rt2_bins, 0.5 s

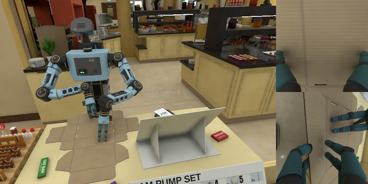R 368 52 827, 57 23 -79, 79 11 60, 17, tips 19 -18 132, 19 15 131, -19 15 131, -19 -16 131. L 510 135 801, 3 -20 -98, -99 -13 0, 112, tips 19 93 114, 19 -94 113, -19 -94 113, -19 93 114. Base. Camera 1369 352 1491, -90 2 -44, 4 100 -3

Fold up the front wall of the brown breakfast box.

0 138 129 127 123 170 127 255 128 130 127 128 128 128 128 128 128 128 127 129 128 128 128 128 128 128 0 128 128 128 128 128 128 128 128 128 128 129 128 128 128 128
